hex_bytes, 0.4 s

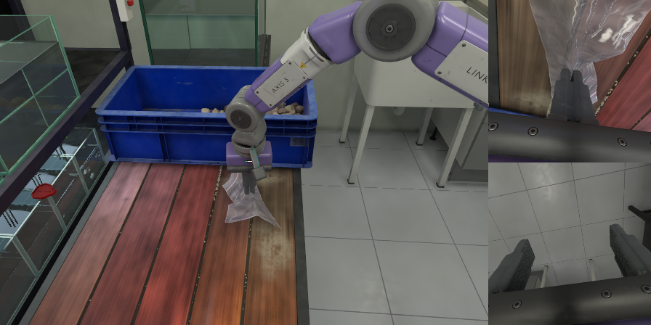R 599 435 752, 0 100 0, -100 0 8, 94. L 0 570 626, 0 99 10, -100 0 -3, 2. Camera 1415, -1 62 78, 100 2 0

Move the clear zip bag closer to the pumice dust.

8008008008008008000008117E19E27FD7F2817FFF
